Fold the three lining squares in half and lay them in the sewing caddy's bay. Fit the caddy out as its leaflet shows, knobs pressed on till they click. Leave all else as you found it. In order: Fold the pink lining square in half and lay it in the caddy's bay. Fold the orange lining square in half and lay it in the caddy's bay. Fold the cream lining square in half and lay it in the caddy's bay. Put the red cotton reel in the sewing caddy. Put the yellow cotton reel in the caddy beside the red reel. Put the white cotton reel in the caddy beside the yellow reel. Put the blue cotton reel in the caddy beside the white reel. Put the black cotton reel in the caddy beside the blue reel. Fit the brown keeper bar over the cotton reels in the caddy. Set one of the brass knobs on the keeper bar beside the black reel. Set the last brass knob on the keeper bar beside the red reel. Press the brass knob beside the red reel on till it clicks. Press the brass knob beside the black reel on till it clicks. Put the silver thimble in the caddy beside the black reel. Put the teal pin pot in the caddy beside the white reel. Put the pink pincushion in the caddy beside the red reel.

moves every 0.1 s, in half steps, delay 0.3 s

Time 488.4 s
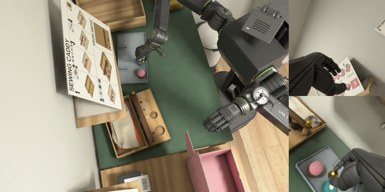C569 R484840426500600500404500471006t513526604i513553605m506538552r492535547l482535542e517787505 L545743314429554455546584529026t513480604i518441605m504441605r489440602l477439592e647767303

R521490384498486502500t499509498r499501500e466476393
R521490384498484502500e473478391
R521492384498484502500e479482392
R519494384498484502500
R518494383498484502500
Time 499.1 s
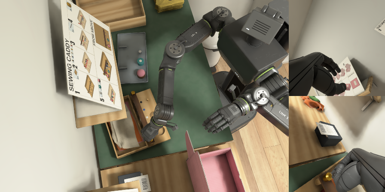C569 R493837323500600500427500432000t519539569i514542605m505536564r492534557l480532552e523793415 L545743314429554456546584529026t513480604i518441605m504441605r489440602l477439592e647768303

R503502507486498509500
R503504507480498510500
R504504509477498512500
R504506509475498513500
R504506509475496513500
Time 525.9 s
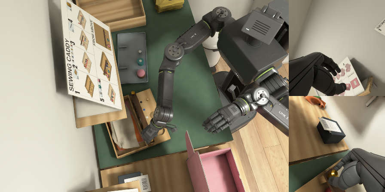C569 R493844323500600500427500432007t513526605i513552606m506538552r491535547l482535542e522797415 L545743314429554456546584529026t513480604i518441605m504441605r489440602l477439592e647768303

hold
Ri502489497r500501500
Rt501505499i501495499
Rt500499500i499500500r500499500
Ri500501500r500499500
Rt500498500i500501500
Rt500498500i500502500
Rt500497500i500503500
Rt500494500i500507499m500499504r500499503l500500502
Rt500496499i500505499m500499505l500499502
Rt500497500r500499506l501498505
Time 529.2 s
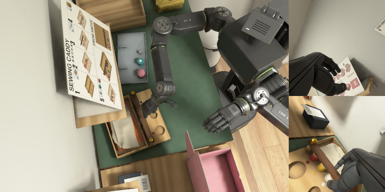C569 R492837358499600499417499445018t513518605i513560605m505537562r491534556l482532550e507784450 L545743314429554456546584529026t513480604i518441605m504441605r489440602l477439592e647768303

R488502620502514498500
R488502618502514498500
R486502618502516498500
R484504617500516498500
R484504617500516500500
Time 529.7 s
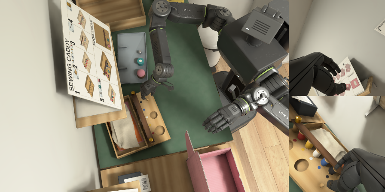C569 R490837382499600500411499454018t513518605i513560605m505537562r491534556l482532550e507780471 L545743314429554456546584529026t513480604i518441605m504441605r489440602l477439592e647768303

R484508617500516500500
R484510617502516500500
R482512617502516498500
R482512617502516498500
R483516615502516500500e549524591
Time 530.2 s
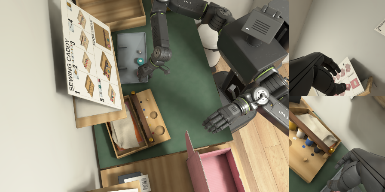C569 R487838406499600499407499464018t513518605i513560605m505537562r491534556l482532550e512783493 L545743314429554456546584529026t513480604i518441605m504441605r489440602l477439592e647768303

R483518613500516500500
R482520609500516500500
R483522607500516500500
R483526603502516500500
R485530597502514500500
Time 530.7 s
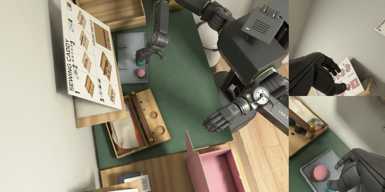C569 R483841430500600499403499475018t513518605i513560605m505537562r491534556l482532550e522790513 L545743314429554456546584529026t513480604i518441605m504441605r489440602l477439592e647768303

R487540583502512500500
R490546569500510500500
R493544554
R494536538500504500500
R498522522
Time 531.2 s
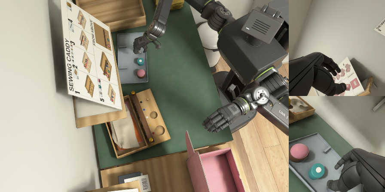C569 R479848450500600500401500485018t513518605i513560605m505537562r491534556l482532550e534797524 L545743314429554456546584529026t513480604i518441605m504441605r489440602l477439592e647768303

R500510510
hold
hold
hold
hold
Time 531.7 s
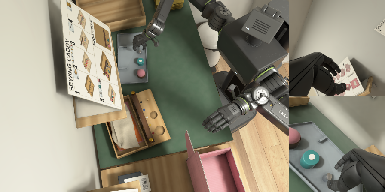C569 R478854456500600500401500487018t513518605i513560605m505537562r491534556l482532550e537799527 L545743314429554456546584529026t513480604i518441605m504441605r489440602l477439592e647768303

hold
R502498498
hold
R502498498
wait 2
R502500500
R502502500
R502506500
R502510500
R502512500
R502514500
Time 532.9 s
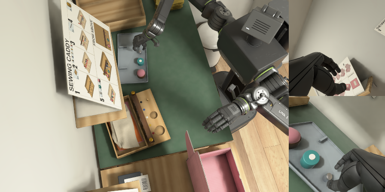C569 R478854456500600500401500487018t513518605i513560605m505537562r491534556l482532550e536799526 L545743314429554456546584529026t513480604i518441605m504441605r489440602l477439592e647768303

R502514500500502500500
R502514500
R502514500
R502514500
R502514500
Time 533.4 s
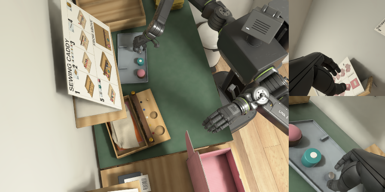C569 R478857456500600500401500488018t513518605i513560605m505537562r491534556l482532550e536799526 L545743314429554456546584529026t513480604i518441605m504441605r489440602l477439592e647768303

R502512500
R502510500
hold
hold
hold
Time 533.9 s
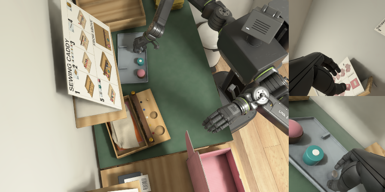C569 R478860456500600500401500488018t513518605i513560605m505537562r491534556l482532550e535800526 L545743314429554456546584529026t513480604i518441605m504441605r489440602l477439592e647768303

Rt500503499
Rt500507499i500496500
Rt500506500
hold
Rt500503500i500496500
Rt500504500i500496500
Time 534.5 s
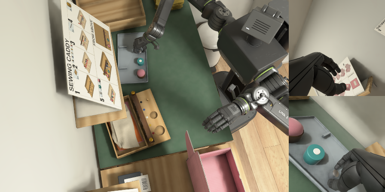C569 R478861456500600500401500488012t513523604i513558605m505537562r491534556l482532550e535800526 L545743314429554456546584529026t513480604i518441605m504441605r489440602l477439592e647768303

Rt500505500i500496500
Ri500496500
Rt500502499i500497499
Rt500506498i501493498m500500498r500500498l501501499
Rm500500497l501501498
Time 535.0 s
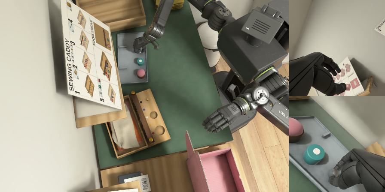C569 R478861456500600500401500488006t513527605i513554606m505537562r491534556l482532550e535800526 L545743314429554456546584529026t513480604i518441605m504441605r489440602l477439592e647768303

Rt500508498i501493498r500500497
Rm500500497l500500498
Rr500500498l500500498
Rm500500497r500500498
hold
Rm500500498r500500498l500501498
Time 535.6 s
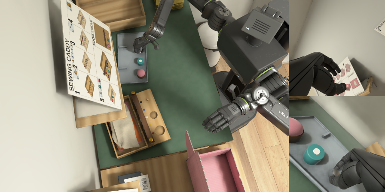C569 R478861456500600500401500488005t513527604i513553605m505537558r492534552l482533546e535800526 L545743314429554456546584529026t513480604i518441605m504441605r489440602l477439592e647768303

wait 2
R500486498t501507498m500500499r500501499
R500474498
R503458495
R505448487500498500500
R508446469502492500500r500501499
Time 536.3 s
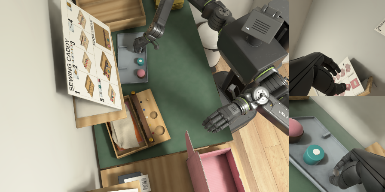C569 R478859456500600500401500488005t513527604i513553605m505537555r492534549l482534544e535799526 L545743314429554456546584529026t513480604i518441605m504441605r489440602l477439592e647768303

R511448447502488500500
R514454421500484500500
R517462404500482500500
R519472394500482500500e435464430
R519484394500482500500e436460422
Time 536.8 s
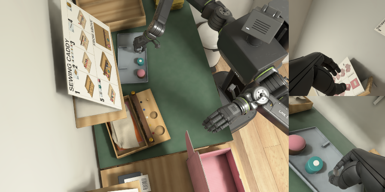C569 R480849448500600501402500483005t513528604i513553605m505537555r492535549l482534544e531797523 L545743314429554456546584529026t513480604i518441605m504441605r489440602l477439592e647768303

R519492396500482500500e441466421
R518496400498482500500e447470418
R518498400498482500500e451478419
R518500400498482500500
R518500400500482500500
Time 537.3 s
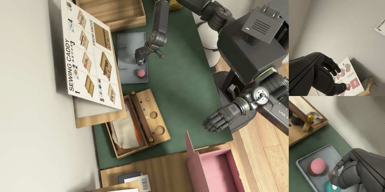C569 R483846426500600501405500470005t513528604i513553605m505537555r492535549l482534544e519789507 L545743314429554456546584529026t513480604i518441605m504441605r489440602l477439592e647768303

R520500400500480500500
R520502400500480500500
R518502402498482500500
R515504403498482500500
R515508407498484502500
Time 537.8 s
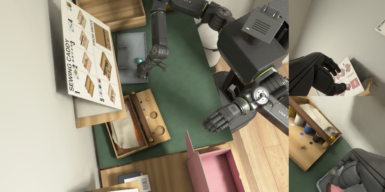C569 R486846405500600501410501457005t513528604i513553605m505537555r492535549l482534544e510786490 L545743314429554456546584529026t513480604i518441605m504441605r489440602l477439592e647768303

R513516417498486502500
R510526429498488502500e490506427
R507526444e493510442
R506522460498494500500e496508458
R504512478
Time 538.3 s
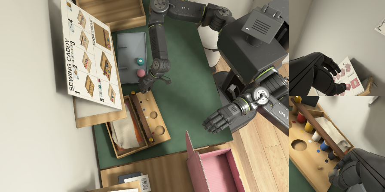C569 R489849386500600501415500448005t513528604i513553605m505537555r492535549l482534544e506787473 L545743314429554456546584529026t513480604i518441605m504441605r489440602l477439592e647768303

hold
hold
hold
hold
hold
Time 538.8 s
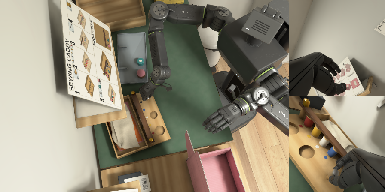C569 R489852381500600500416500445005t513528604i513553605m505537555r492535549l482534544e505788468 L545743314429554456546584529026t513480604i518441605m504441605r489440602l477439592e647768303

R500498502
R499498504
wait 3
R502500502
R502502502
R502506502
R502506502
R502508502
R502508502
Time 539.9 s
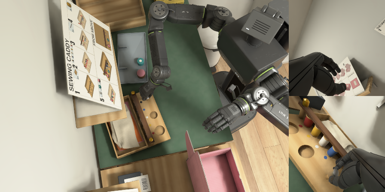C569 R489852381500600500416500445005t513528604i513553605m505537555r492535549l482534544e505788468 L545743314429554456546584529026t513480604i518441605m504441605r489440602l477439592e647768303

R502508502
R502508502
R502508502
R502508502
R502506502
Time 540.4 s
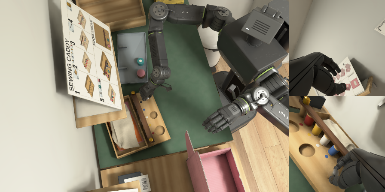C569 R489854381500600500416500445005t513528604i513553605m505537555r492535549l482534544e505789468 L545743314429554456546584529026t513480604i518441605m504441605r489440602l477439592e647768303

R500506500
R500506500
R502508502
R502508502
hold
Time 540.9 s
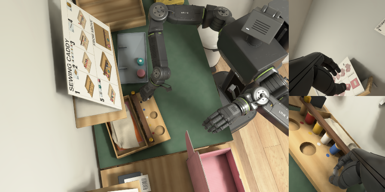C569 R489855381500600500416500445005t513528604i513553605m505537555r492535549l482534544e505790467 L545743314429554456546584529026t513480604i518441605m504441605r489440602l477439592e647768303

hold
hold
hold
Rt500504499i500496499
Rt499500500i500499500
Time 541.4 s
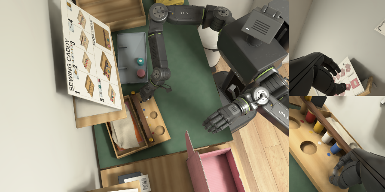C569 R489857381500600500416500445005t513528604i513553605m505537555r492535549l482534544e505791467 L545743314429554456546584529026t513480604i518441605m504441605r489440602l477439592e647768303

Rt500499500i500501500
Rt500498500i500502500
Rt500498500i500502500
Rt500497500i500503500
Rt500494500i500504500m500500502r500499502l500500501
Rt500495500r500498503l500500503
Rm500499506r500497503l500499503
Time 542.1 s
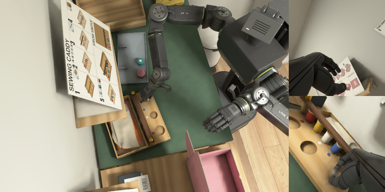C569 R489857381500600500416500445009t513525605i513555605m505537555r492535549l482534544e505791467 L545743314429554456546584529026t513480604i518441605m504441605r489440602l477439592e647768303

Rm500500505r500498503l500500503
Rm500500505r500500502
Rm500500502r500500502l500500501
Rm500500502r500501503l501499502
Rm500500501
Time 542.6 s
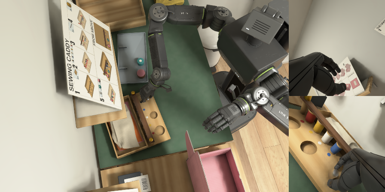C569 R489857381500600500416500445015t513520605i513559605m505536560r492532552l482534548e505791467 L545743314429554456546584529026t513480604i518441605m504441605r489440602l477439592e647768303

Rr500501501l500500501
Rl500500501
R502498502
R502488502
R502474502
R501462506500502500500
R499452516500504500500t500497500i500503500
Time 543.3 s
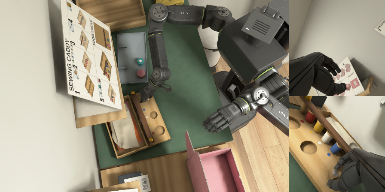C569 R489857381500600500416500445015t513520605i513559605m505536562r492534555l482533550e505790467 L545743314429554456546584529026t513480604i518441605m504441605r489440602l477439592e647768303

R495452544500510500500t500492500i500508500
R491458574500514502500t500486500i499513500
R488472591500516502500i499511500
R486486597502518500500i500507500
R485496597502520498500
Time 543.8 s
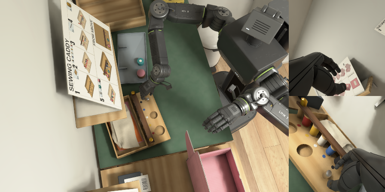C569 R488849385500600500414500448022t513515605i513564605m505536562r492534555l482533550e506786474 L545743314429554456546584529026t513480604i518441605m504441605r489440602l477439592e647768303

R484500599502520498500
R482500598500520500500
R482502600500520500500e530510582
R482502600500520500500e535508580
R482504600500520500500
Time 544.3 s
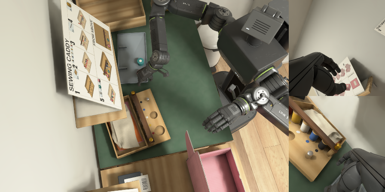C569 R485846405500600500408500460037t512505605i513573605m505536562r492534555l482533550e510787491 L545743314429554456546584529026t513480604i518441605m504441605r489440602l477439592e647768303

R482504598502520500500
R483506594502518500500
R486512587502516500500
R489518575500512500500
R492518560
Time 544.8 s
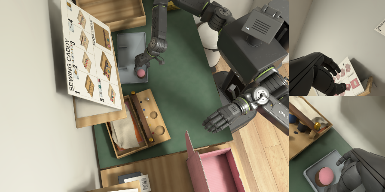C569 R481847426500600500404500474037t512505605i513573605m505536562r492534555l482533550e519790508 L545743314429554456546584529026t513480604i518441605m504441605r489440602l477439592e647768303

R496516542500504500500
R497510524
R500504512
hold
hold
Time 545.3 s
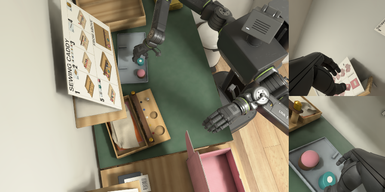C569 R479851439500600500402500480037t512505605i513573605m505536562r492534555l482533550e525794516 L545743314429554456546584529026t513480604i518441605m504441605r489440602l477439592e647768303

hold
hold
hold
R502498498
hold
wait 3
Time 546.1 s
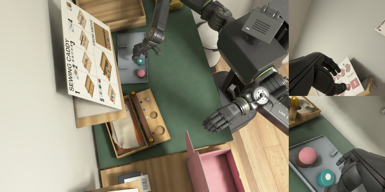C569 R479851440500600500402500480037t513505605i513573605m505536562r492534555l482533550e525794516 L545743314429554456546584529026t513480604i518441605m504441605r489440602l477439592e647768303

Rt500498500i501503500m500500503
Rt500493500i503508500m499504519
Rt500488500i505513500m499519536
Rt500487499i506512499m500546538
Rt500491499i504508499m501549524
Rm501533507
Rm501516500
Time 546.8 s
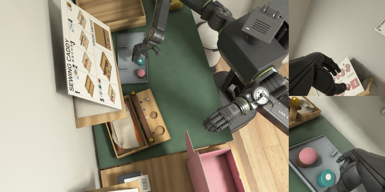C569 R479851440500600500402500480063t512494605i518586605m504553598r492534555l482533550e525794516 L545743314429554456546584529026t513480604i518441605m504441605r489440602l477439592e647768303

Rm500506499
Rt500502501i501497501m500497500
R502502500t500508501i501492501m500489500
R502504500t500513501i500488500m500488500
R502508500m500489500
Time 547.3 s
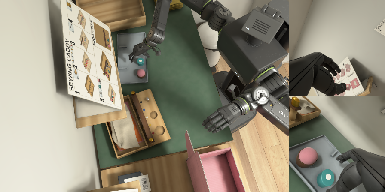C569 R479851440500600500402500480081t512490603i520587605m505588605r492534555l482533550e525794516 L545743314429554456546584529026t513480604i518441605m504441605r489440602l477439592e647768303

R502512500m500496500
R502516500t500503499m500495500
R502520500t500503498i500496500m500496500
R502520500t500497500m500497500
R502520500500502500500t500504500i500492500m500495499r500500498l500500498
